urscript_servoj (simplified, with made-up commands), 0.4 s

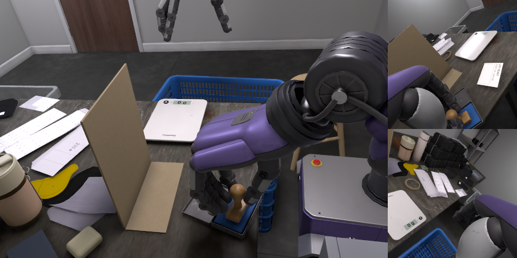R joints 103 21 -98 105 -119 68 -108, 753 29 209, 0 0 -100, 94 34 0, 168, tips 26 -19 216, 37 182 218, 7 183 219, -22 184 213, -49 181 180. L joints -13 50 25 131 59 -78 2, 541 574 73, 0 0 -100, -96 28 0, 15, tips 26 -58 218, 37 -98 220, 7 -101 219, -22 -95 213, -48 -98 191. Torso joints 411. Camera 481 980 546, 26 -76 -60, -96 -25 -10
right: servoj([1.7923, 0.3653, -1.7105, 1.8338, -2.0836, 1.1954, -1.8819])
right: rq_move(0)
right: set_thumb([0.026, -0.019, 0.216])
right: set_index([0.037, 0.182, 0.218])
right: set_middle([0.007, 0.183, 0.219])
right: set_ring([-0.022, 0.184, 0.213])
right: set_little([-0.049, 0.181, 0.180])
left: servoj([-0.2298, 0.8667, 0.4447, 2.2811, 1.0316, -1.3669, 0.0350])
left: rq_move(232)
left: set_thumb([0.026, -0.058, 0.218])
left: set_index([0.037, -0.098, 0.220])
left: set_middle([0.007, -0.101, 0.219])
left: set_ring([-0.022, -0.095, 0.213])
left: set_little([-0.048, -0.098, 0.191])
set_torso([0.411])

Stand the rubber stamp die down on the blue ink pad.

right: set_thumb([0.026, -0.018, 0.216])
left: servoj([-0.2296, 0.8666, 0.4401, 2.2812, 1.0265, -1.3664, 0.0368])
left: rq_move(255)
left: set_thumb([0.026, -0.060, 0.217])
left: set_index([0.037, -0.096, 0.219])
left: set_middle([0.007, -0.099, 0.219])
